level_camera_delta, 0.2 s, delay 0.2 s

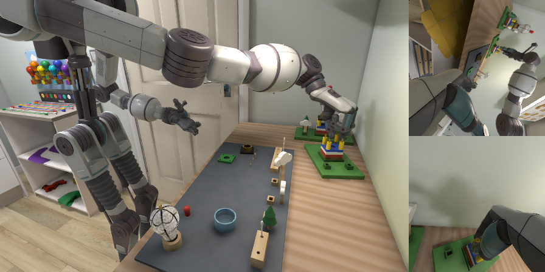R 435 321 672, 6 100 -5, 55 -8 -83, 0, tips 23 44 153, 24 72 155, 9 56 78. L -97 269 869, 10 -62 -77, -60 -66 45, 119, tips 21 14 152, 30 -130 154, 6 -130 154. Base. Camera 415, -3 40 92, 100 7 0

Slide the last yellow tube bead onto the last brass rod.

R500512499500500500499t499505499i500494498m500500500 L500500500t500500500 B500500500
